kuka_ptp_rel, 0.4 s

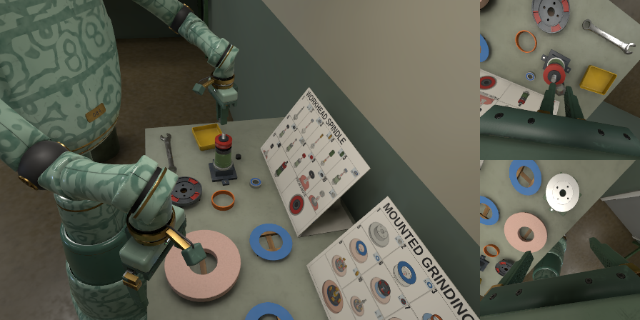R joints 30 -10 10 89 96 158 100, 469 -239 278, 0 0 -100, 0 -100 0, 110. L joints 15 51 -35 115 86 -113 128, 331 305 225, 0 1 -100, -76 65 1, 18. Torso joints 605. Base. Camera 684 -469 811, -25 70 -67, 92 39 6

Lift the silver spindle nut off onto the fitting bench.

R: PTP_REL {A1 0.03, A2 0.03, A3 0.05, A4 -0.20, A5 0.42, A6 -0.43, A7 0.39}
L: PTP_REL {A1 -8.73, A2 7.81, A3 3.24, A4 5.65, A5 -2.79, A6 8.05, A7 -47.49}
L: GRIP(0.0)
